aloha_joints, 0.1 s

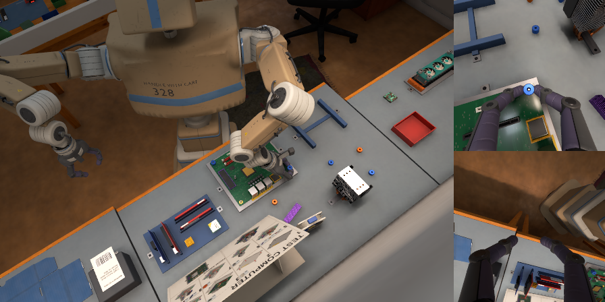R joints 139 51 -123 128 -77 26 27, 309 -330 992, 0 0 -100, -71 70 0, 38, tips 0 -28 146, 0 27 147. L joints 109 9 -140 110 -74 12 14, 311 344 842, -14 55 -82, 97 25 0, 13, tips 0 14 145, 0 -15 146. Torso joints 468. Base. Camera 762 171 1866, -47 -4 -88, 6 99 -8
[1.897, 0.157, -2.439, 1.911, -1.296, 0.208, 0.246, 0.10, 0.000, 0.014, 0.145, 0.000, -0.015, 0.146, 2.431, 0.884, -2.146, 2.241, -1.342, 0.453, 0.470, 0.30, 0.000, -0.028, 0.146, 0.000, 0.027, 0.147, 0.468, 0.000, 0.000, 0.000]

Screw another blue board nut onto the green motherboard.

[1.890, 0.155, -2.439, 1.909, -1.293, 0.203, 0.249, 0.00, 0.000, 0.000, 0.139, 0.000, 0.009, 0.135, 2.432, 0.885, -2.146, 2.243, -1.342, 0.453, 0.470, 0.30, 0.000, -0.028, 0.146, 0.000, 0.027, 0.146, 0.467, 0.000, 0.000, 0.000]
